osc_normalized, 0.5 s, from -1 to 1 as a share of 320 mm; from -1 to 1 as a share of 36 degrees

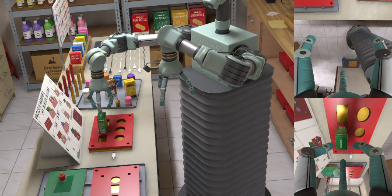R 583 -204 151, 10 14 -99, -48 87 8, 57, tips 0 -36 146, 32 18 146, -32 18 146. L 423 163 329, 0 0 -100, 0 -100 0, 142, tips 0 82 147, 71 -41 147, -71 -41 147. Base. Camera 1207 1390 1124, -42 -77 -49, -85 52 -8

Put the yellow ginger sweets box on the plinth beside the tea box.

[-0.277, -0.241, 0.056, -0.065, 0.048, -0.091, 0.20, 0.000, 0.000, 0.000, -0.001, 0.003, 0.000, 0.000, 0.000, 0.000, 0.000, -0.001, 0.000, 0.000, 0.000, 0.000, -1.00, 0.000, 0.000, 0.000, 0.000, 0.000, 0.000, 0.000, 0.000, 0.000, 0.000, 0.000, 0.000]
